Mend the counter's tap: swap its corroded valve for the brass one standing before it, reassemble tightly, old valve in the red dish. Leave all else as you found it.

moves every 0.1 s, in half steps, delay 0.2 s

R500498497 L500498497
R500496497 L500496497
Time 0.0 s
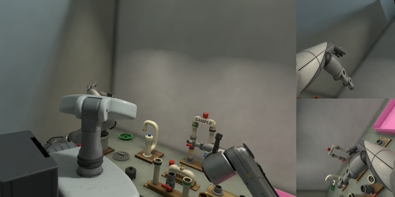C513 R563587453459504591588530538104t509490633i525612635m507613635r489613631e608627347 L445565553532500595587539471104t509510633i525388635m507387635r489387631e394639510

R500492497e500494500 L499490496e501492501
R499484496e499488499 L499482496e500484500
R499476496e499480499 L499474496e500476500
R500470497e499472499 L500468497e501470499
R500462497e499466499 L500462497e501464499
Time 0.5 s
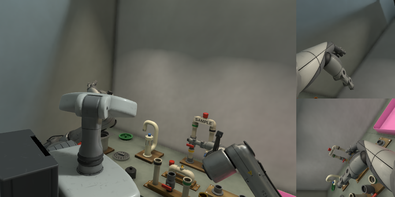C513 R563584453459504591588530538104t509490633i525612635m507613635r489613631e608624347 L445561553532500595587539471104t509510633i525388635m507387635r489387631e394636510

R500456497e500458500 L500454497e500458500
R497450497e501454501 L499448496e503454503
R499444496e501450504 L499442496e505448506
R500444497e501450504 L500444497e505448506
R500452497e500456500 L500452497e503454503
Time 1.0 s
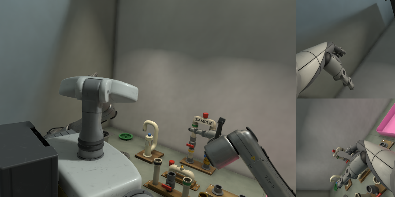C513 R563572453459504591588530538104t509490633i525612635m507613635r489613631e608612347 L445549553532500595587539471104t509510633i525388635m507387635r489387631e395624511

R500458497e499460499 L500458497e500460500
R500458497e499462499 L499458496e500460500
R499456496e500460500 L499456496e501458501
R499458496e500462500 L500456497e501460501
R500460497e499464499 L500458497e501462499
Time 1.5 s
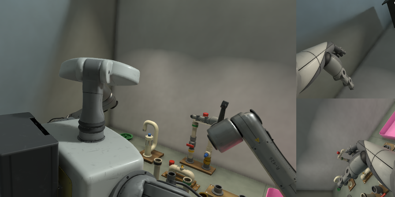C513 R563560453459504591588530538104t509490633i525612635m507613635r489613631e609600347 L445537553532500595587539471104t509510633i525388635m507387635r489387631e395612511

R500458497e499462499 L499458496e501460499
R500454497e500458500 L499454496e501456501
R499456496e500460500 L499454496e501456501
R499460496e499462499 L500458497e500460500
R500456497e500460500 L502456496e501458501
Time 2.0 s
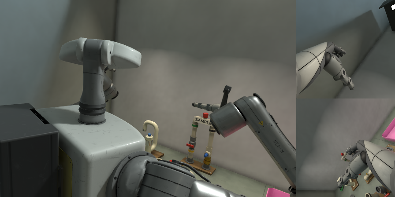C513 R563547453459504591588530538104t509490633i525612635m507613635r489613631e608588347 L445524553532500595587539471104t509510633i525388635m507387635r489387631e395600511

R500456497e500460500 L502456496e501458501
R500458497e499462499 L499458496e500460500
R499458496e500462500 L499456496e500460500
R499458496e500462500 L499456496e501460501
R499460496e499462499 L500458497e503462500
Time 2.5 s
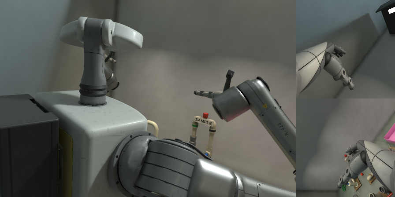C513 R563536453459504591588530538104t509490633i525612635m507613635r489613631e608577347 L445513553532500595587539471104t509510633i525388635m507387635r489387631e395589511

R500456497e500458500 L500456497e501458501
R500456497e500460500 L499456496e501458501
R499460496e499464499 L499460496e500462500
R499458496e500462500 L499456496e501460501
R500458497e500464500 L499458496e501460501
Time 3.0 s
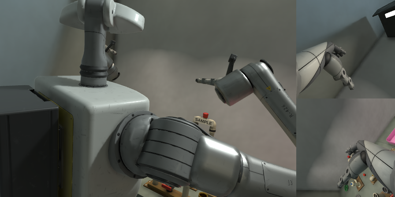C513 R563526453459504591588530538104t509490633i525612635m507613635r489613631e608566347 L445503553532500595587539471104t509510633i525388635m507387635r489387631e395578511

R500460497e499466499 L500460497e501462501
R499460496e499464499 L502460496e503462500
R499456496e499460499 L500456494e501458501
R499456496e499460499 L499454496e500458500
R500454497e499458499 L499452496e501456501
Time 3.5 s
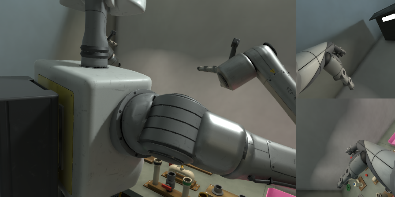C513 R563515453459504591588530538104t509490633i525612635m507613635r489613631e608555347 L445492553532500595587539471104t509510633i525388635m506387635r489387631e395567511

R500456497e499460499 L499456496e500456500
R499462496e499464496 L500460497e499462499
R499470496e497472494 L500468497e499468496
R502476496e499478496 L499476496e497476497
R500484497e499488499 L499482496e500484500
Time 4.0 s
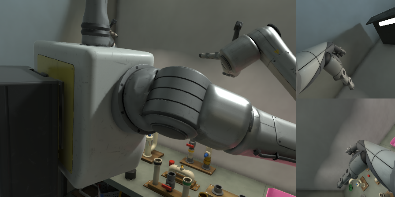C513 R563504453459504591588530538104t509490633i525612635m507613635r489613631e608544347 L445481553532500595587539471104t509510633i525388635m507387635r489387631e394556510

R499490496
hold
hold
hold
hold
hold
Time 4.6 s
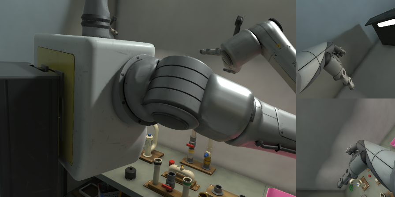C513 R563502453459504591588530538104t509490633i525612635m507613635r489613631e608542347 L445480553532500595587539471104t509510633i525388635m507387635r489387631e394554510

Rr499486501 L500496494
R500498497r499458493
Ri501500500r500436464
Rr501451446
Rr502478456
Rr501496480
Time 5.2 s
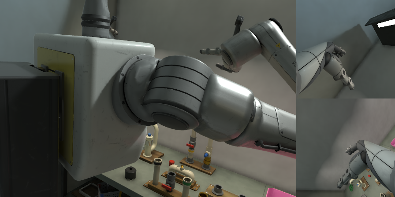C513 R563502453459504591588530538104t509490633i526612635m507613635r488547596e608542347 L445480553532500595587539471104t509510633i525388635m507387635r489387631e394554510

Rr501499493
Rr500500495
Li499500500m500503500
Li497500500m499521497r499514501
Li494500500m499551481r499542493
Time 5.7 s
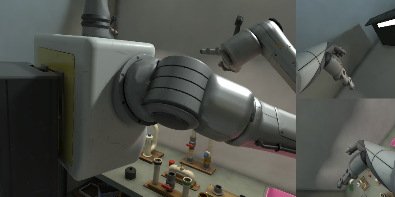C513 R563502453459504591588530538104t509490633i526612635m507613635r489543572e608542347 L445480553532500595587539471104t509510633i525387635m506388635r489387631e394554510

Li493500500m500557455r500564464
Lm501537452r501549446
Lm501513468r502523456
Lr501504480
Lr501501493
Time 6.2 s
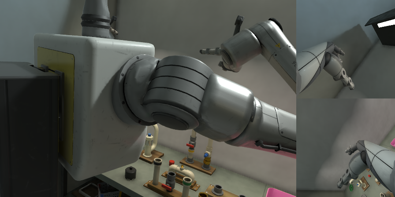C513 R563502453459504591588530538104t509490633i526612635m507613635r489543572e608542347 L445480553532500595587539471073t509510633i517389635m506452584r489457581e394554510

Lm500500499r500499495
R496500496500498503500 Lr500499496
R486508497500494511500e499506496
R473520498498488524500e497510491
R455534496495480541500e496516487
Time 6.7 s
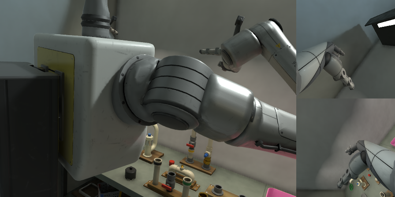C513 R561503453457503590586533540104t509490633i526612635m507613635r489543572e608543346 L445480553532500595587539471073t509510633i517389635m506453580r489456572e394554510

R441540493490474559500e496522482
R432542487485470577500e492526480
R427538481480470596500e491532476
R431532477474472615500e488536470
R444522476467476631500e485536467
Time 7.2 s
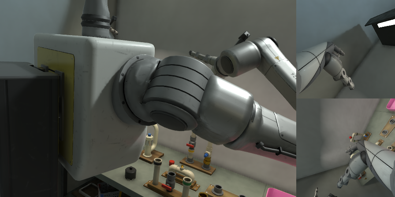C513 R545513451443479580539578548104t509490633i526612635m506613635r489543572e606548342 L445480553532500595587539471073t509510633i517389635m506453580r489456571e394554510

R467512479461482645500e484540460
R496508490452490656500e480540461
R527514505446496661500e478542460
R556530519440504664500e476544460
R578556528437514664500e471546461
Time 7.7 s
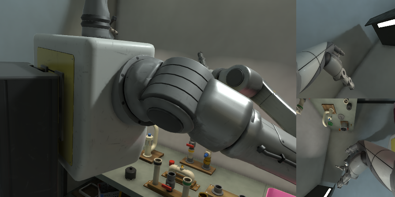C513 R541516449486457589420558516104t509490633i526612635m506613635r489543572e602557332 L445479553532500595587539471073t509510633i517389635m506453580r489456571e394554510

R593586531436520660500e470546462
R598614528438526650500
R594638521441532638500
R582650508444536624500
R565650493449536606500
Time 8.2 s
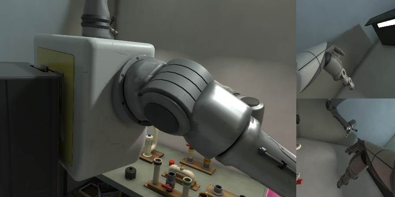C513 R567545457522529593430438536104t509490633i526612635m506613635r489543572e596567322 L445479553532500595587539471073t509510633i517389635m506453580r489456571e394554510

R549640484457534588500
R533618480466532568500
R520590481473524547500e493504487
R510554485482514528500
R506522492491508511500
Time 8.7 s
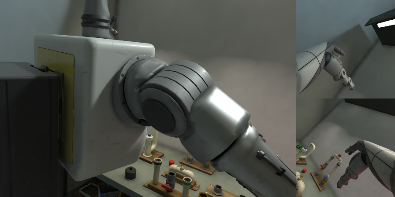C513 R578582453505572569502431572104t509490633i526612635m506613635r489543572e591572315 L445479553532500595587539471073t509510633i517389635m506453580r489456571e394554510

R502504496
hold
hold
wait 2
R499498496
hold
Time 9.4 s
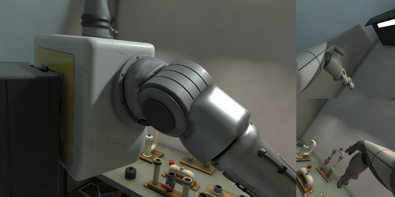C513 R579583453505574567506433574104t509490633i526612635m506613635r489543572e591571315 L445479553532500595587539471073t509510633i517389635m506453580r489456571e394554510

R499496496
hold
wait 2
L500500497
L501510501497500500500
L507532513490500501500
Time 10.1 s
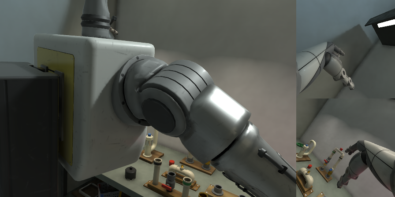C513 R578583453505574567506433574104t509490633i526612635m506613635r489543572e591571315 L445480553532500595587539471073t509510633i517389635m506453580r489456571e394554510

L515560524483500502500e526544492
R500500497 L526588533474502502500e543566487
L539614538467504503500e553578480
L554638534462506506500e563586471
L570656525457508507500e575592462
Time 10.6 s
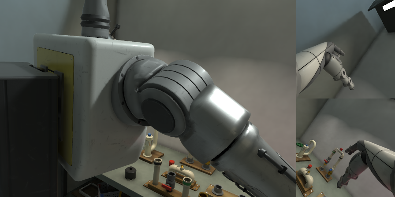C513 R579583453505574567506433574104t509490633i526612635m506613635r489543572e591571315 L451500561533519593586535463073t509510633i517389635m506453580r489456571e402568507

L587666511454512510500e586594451
L605670492453518511500e596592442
L618668471454522510500e599586433
L626658450456524509500e602576428
L629640436459526509500e601562424
